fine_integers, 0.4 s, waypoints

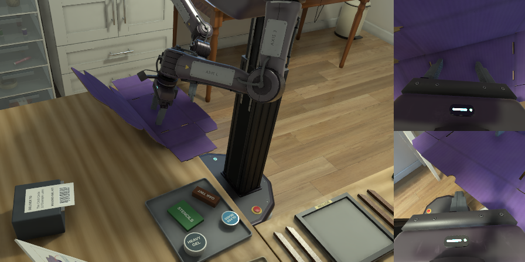R 168 -62 781, 46 58 -67, 78 -63 0, 0. L 352 25 826, 24 -6 -97, -23 -97 0, 79. Base. Camera 788 1008 1623, -41 -66 -63, -88 48 7
16800,-6227,78093,-23391,-11152,-10344,0,35196,2549,82599,30695,-3509,3811,7948,0,0,0

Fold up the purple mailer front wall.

18338,-6021,78687,-23391,-11150,-10344,43,35152,2759,80868,30706,-3519,3801,7948,19,-37,-6
